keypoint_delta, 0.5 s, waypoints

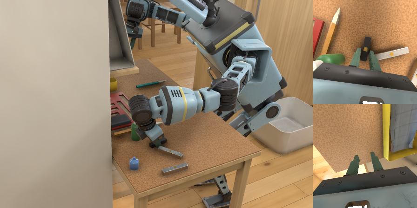R -122 667 1711, -21 98 -3, -85 -20 -48, 35. L 30 775 1071, 27 89 38, 59 16 -79, 25. Base. Camera 796, 2 50 87, 100 -4 0

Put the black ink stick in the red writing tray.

L500500500494498508506501492 B500500500
